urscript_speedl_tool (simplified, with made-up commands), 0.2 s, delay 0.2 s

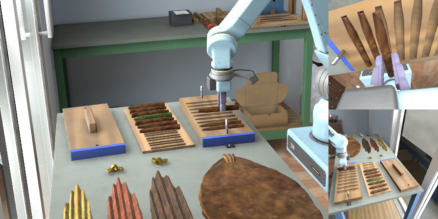R 147 554 1535, 0 100 0, -16 0 99, 15. Camera 627, -2 34 94, 100 5 0

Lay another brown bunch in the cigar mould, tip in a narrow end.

speedl(in_tool([0.003, 0.003, 0.061, 0.00, 0.00, 0.00]), a=5)
rq_move(213)
